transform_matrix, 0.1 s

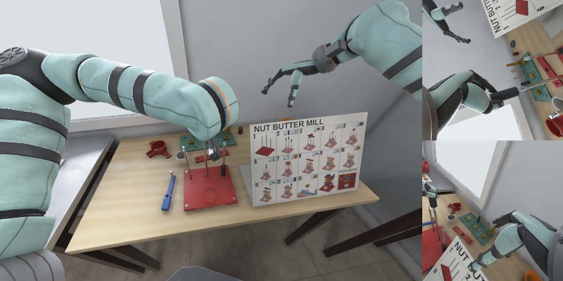R 581 -67 1183, -24 31 -92, 74 67 3, 81, tips 13 -10 103, 18 89 104, 3 90 105. L 471 136 1150, 38 65 -65, -88 48 -4, 6, tips 14 -27 104, 15 -52 106, 5 -38 52. Base. Head 14 35. Camera 147 21 1374, 72 20 -67, 24 -97 -3
right matrix: -0.625 0.743 -0.238 0.581 0.678 0.668 0.307 -0.067 0.387 0.030 -0.922 1.183; gripper: 0.081; thumb: 0.013 -0.010 0.103; index: 0.018 0.089 0.104; middle: 0.003 0.090 0.105
left matrix: -0.282 -0.879 0.385 0.471 -0.592 0.475 0.651 0.136 -0.755 -0.044 -0.655 1.150; gripper: 0.006; thumb: 0.014 -0.027 0.104; index: 0.015 -0.052 0.106; middle: 0.005 -0.038 0.052
base: 0.000 0.000 0.000
head: 0.245 0.608

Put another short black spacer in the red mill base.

right matrix: -0.625 0.743 -0.239 0.581 0.678 0.668 0.306 -0.067 0.387 0.030 -0.921 1.183
left matrix: -0.296 -0.879 0.373 0.470 -0.576 0.476 0.665 0.136 -0.762 -0.018 -0.647 1.150; gripper: 0.000; thumb: 0.016 -0.044 0.098; index: 0.016 -0.034 0.098
head: 0.247 0.609
